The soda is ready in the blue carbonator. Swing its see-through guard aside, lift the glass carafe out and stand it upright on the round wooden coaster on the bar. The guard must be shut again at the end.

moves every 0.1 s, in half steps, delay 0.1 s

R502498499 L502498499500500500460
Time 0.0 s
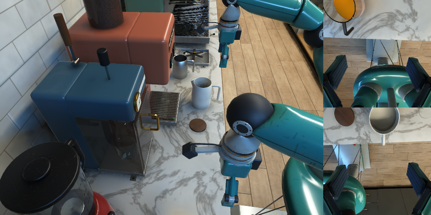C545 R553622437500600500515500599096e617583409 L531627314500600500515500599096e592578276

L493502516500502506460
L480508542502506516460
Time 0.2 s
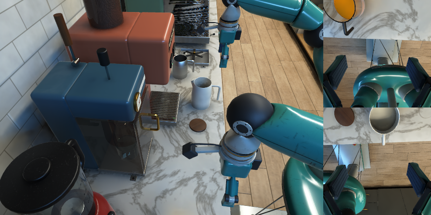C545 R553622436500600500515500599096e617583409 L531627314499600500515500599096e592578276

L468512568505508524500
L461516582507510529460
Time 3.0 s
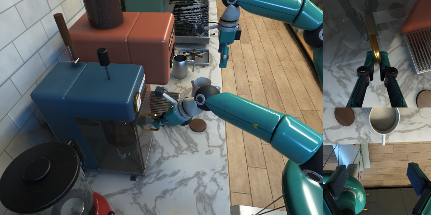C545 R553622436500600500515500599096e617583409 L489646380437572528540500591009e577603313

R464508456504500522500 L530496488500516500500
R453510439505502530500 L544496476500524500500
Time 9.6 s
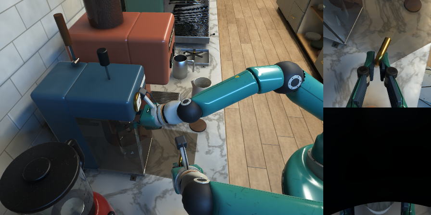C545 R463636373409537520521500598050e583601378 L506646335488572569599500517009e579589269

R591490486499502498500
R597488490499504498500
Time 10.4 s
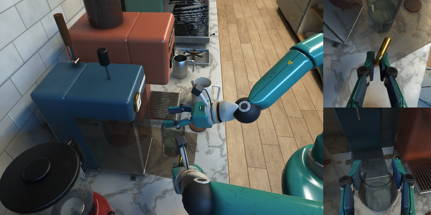C545 R503633374411537528530500595050e610578386 L506646335488572569598500517009e578589269

R563494581500526500500
R562494583500526500500
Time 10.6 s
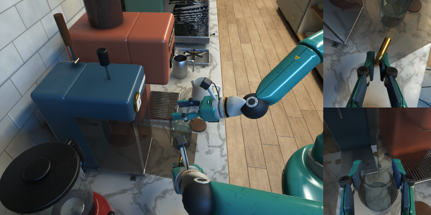C545 R510633382414537536539500592050e615576388 L506646335488572569598500517009e578589269

R562494583500528500500
R561494581500528500500
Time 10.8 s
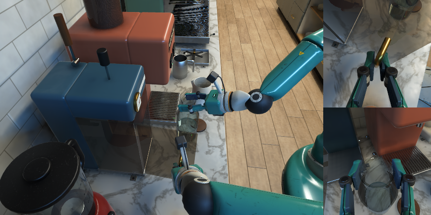C545 R516633391418537544547500588050e619575391 L506646335488572569598500517009e579589269

R557498575500524500500
R551506566500520500500
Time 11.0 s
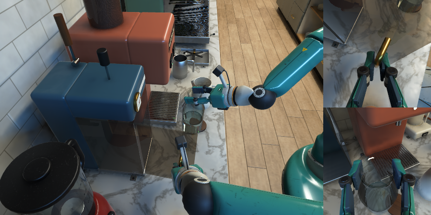C545 R522633400423537551555500583050e623574394 L506646335488572569598500517009e579589269

R538518549500516500500
R525528531
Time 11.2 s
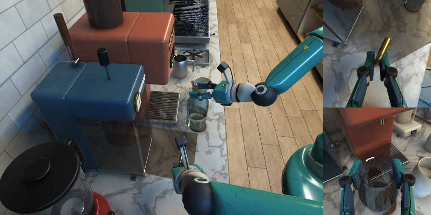C545 R527634407426537556561500580050e626573396 L506646335488572569598500518009e579589269

R515528516500504500500
R509522507
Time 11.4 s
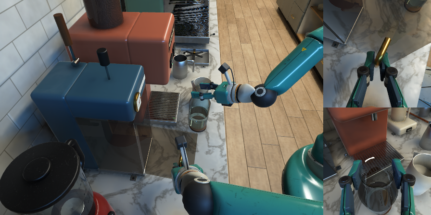C545 R529638410427537558562500578050e626574397 L506646335488572569598500517009e579589269

R507516502
R504510500
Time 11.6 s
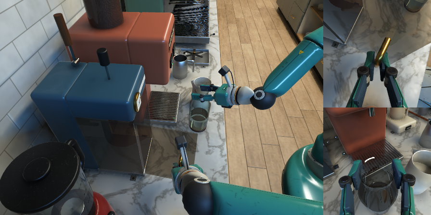C545 R529641410427537558563501578050e625574397 L506646335488572569598500517009e579589269

R504504499
hold
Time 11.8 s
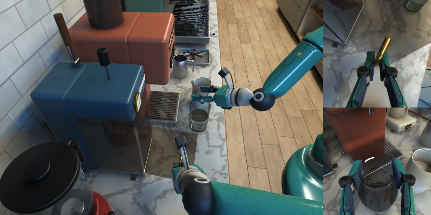C545 R530642410428537558563500578050e624575397 L506646335488572569598500517009e579589269

R504498499
R502498499499500498500
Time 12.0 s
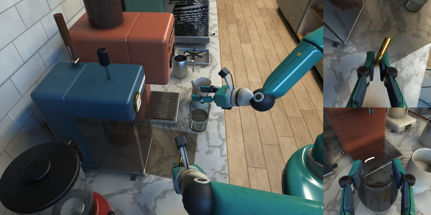C545 R530642410428537558563500578050e624575397 L506646335488572569598500517009e579589269

hold
hold
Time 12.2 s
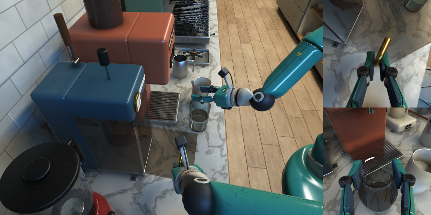C545 R529642410428537558563500578050e624575397 L506646335488572569598500517009e579589269

hold
R504498500500500500530
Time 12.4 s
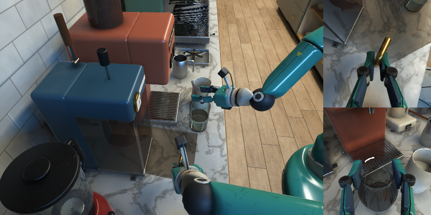C545 R529642410428537558563500578050e624575397 L506646335488572569598500517009e579589269

hold
R503496501
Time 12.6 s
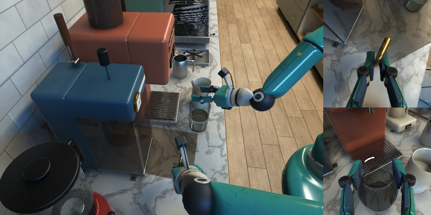C545 R530642410428537558563500578054e624575397 L506646335488572569598500517009e579589269

R502492499
hold
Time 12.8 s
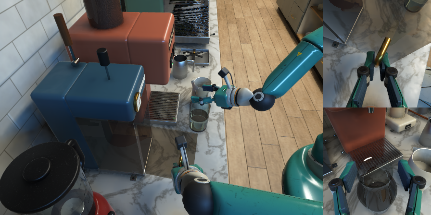C545 R530642410428537558563500578077e624575397 L506646335488572569598500517009e579589269

R504490499 L505496502
R507474495497500499500 L511496517500490500500
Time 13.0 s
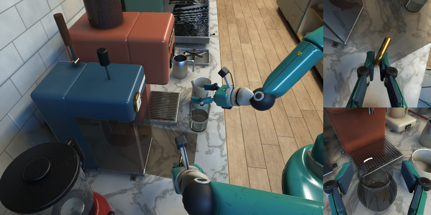C545 R530642410428538558563500578080e624574397 L506646335488572569598500518009e579589269

R510456494493500494500 L519498538500480500500
R514442497490498487500 L520498557500472500500
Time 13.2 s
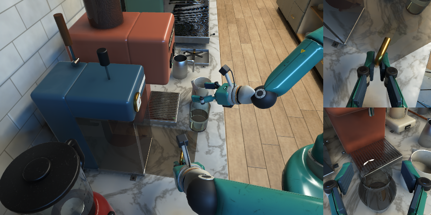C545 R530638410428539558563500578080e626574397 L507646337484572568597500523009e580588270

R513440501486496480500 L516498564499468498500
R511448506482492477500 L509498567499466498500
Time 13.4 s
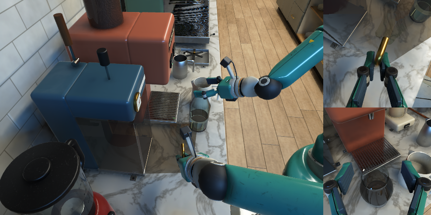C545 R532632410430546556562500578080e631572398 L509646344475572565594500535009e583585272

R509458512481488473500 L501498570499466498500
R506464517481488473500 L493498571500464500500
